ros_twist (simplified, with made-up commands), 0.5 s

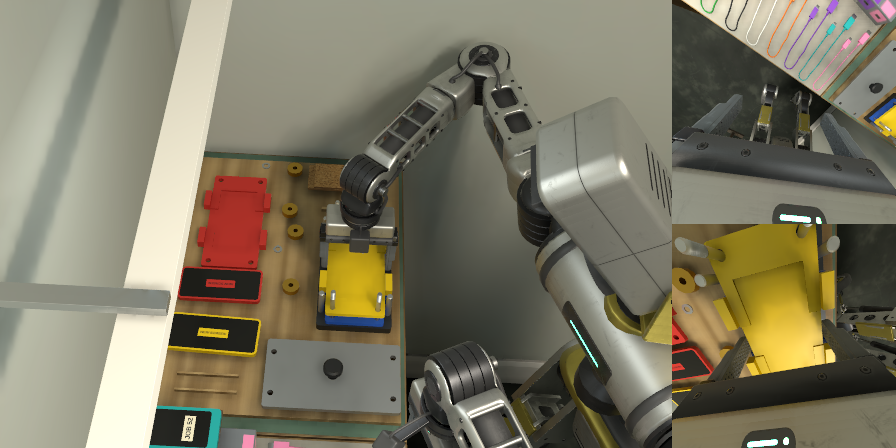R 276 -392 881, 0 0 -100, -94 34 0, 99. L 347 74 1076, 0 0 -100, 0 -100 0, 110. Base. Camera 655 486 2103, -23 -60 -76, -95 31 4

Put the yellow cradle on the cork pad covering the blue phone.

right_twist: {linear: {x: 0.000, y: 0.000, z: -0.016}, angular: {x: 0.00, y: 0.00, z: 0.00}}
right_gripper: {position: 0.089}
left_twist: {linear: {x: 0.000, y: 0.000, z: 0.000}, angular: {x: 0.00, y: 0.00, z: 0.00}}
left_gripper: {position: 0.110}
cmd_vel: {linear: {x: 0.000, y: 0.000}, angular: {z: 0.000}}
